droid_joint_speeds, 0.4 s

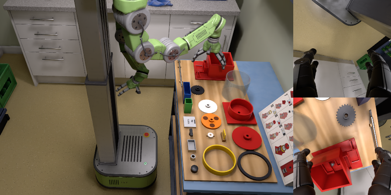R joints -35 12 44 51 49 -133 -75, 491 87 984, 1 1 -100, -93 36 -1, 126, tips 18 -86 139, 18 87 138, -18 87 139, -18 -87 138. L joints -3 -28 16 39 147 65 -152, -2 257 590, -44 24 -87, -80 -55 25, 126, tips 18 74 147, 18 -74 147, -18 -74 147, -18 74 147. Torso joints 831. Base. Camera 160 -1186 1939, -1 71 -70, 100 3 1

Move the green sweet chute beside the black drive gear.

[0.10, -1.03, 0.77, 0.43, 0.23, -0.31, 0.98, 0.00, 0.000, 0.028, 0.011, 0.000, -0.038, 0.015, 0.000, -0.035, 0.012, 0.000, 0.039, 0.012, -0.02, 0.00, 0.00, 0.00, 0.01, 0.00, 0.01, 0.00, 0.000, 0.000, 0.000, 0.000, 0.000, 0.000, 0.000, 0.000, 0.000, 0.000, 0.000, 0.000, 0.000, 0.000, 0.000, 0.000]
